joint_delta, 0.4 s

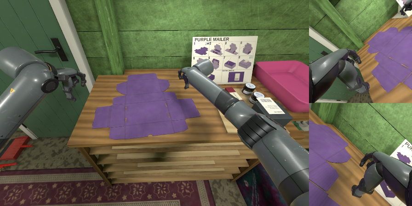R joints 57 28 -42 54 41 -44 20, 814 -176 78, 18 3 -98, 96 21 18, 40, tips 17 5 121, 27 80 114, 6 44 75, -13 40 67. L joints 16 58 -3 124 48 -82 32, 566 316 216, 8 -1 -100, -99 6 -8, 40, tips 17 -5 121, 27 -79 112, 6 -44 75, -13 -40 67. Torso joints 623. Base. Head 0 45. Camera 131 0 581, 71 0 -71, 0 -100 0

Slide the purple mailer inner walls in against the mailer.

R494487495475495524496489t500506491i500497496m500500499r500500499 L541425367379385643477486t500492488i500501497m500501500r500500499 B500500500
